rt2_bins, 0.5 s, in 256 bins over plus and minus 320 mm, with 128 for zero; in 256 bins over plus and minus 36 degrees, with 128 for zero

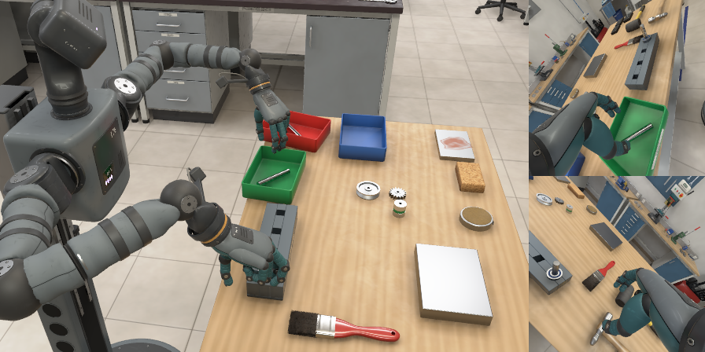R 455 -217 197, -1 1 -100, 97 24 -1, 65, tips 15 7 124, 24 87 125, 6 86 125, -10 40 66, -21 39 59. L 398 342 134, 0 0 -100, -71 70 0, 55, tips 15 -12 125, 23 -82 126, 6 -82 125, -10 -40 66, -21 -39 60. Camera 589 -852 881, -14 80 -58, 99 16 -1

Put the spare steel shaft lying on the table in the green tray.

0 128 128 128 128 128 128 82 128 128 128 128 128 128 128 128 128 128 128 128 128 128 128 123 126 140 128 128 128 83 128 128 128 128 128 128 128 128 128 128 128 128 128 128 128
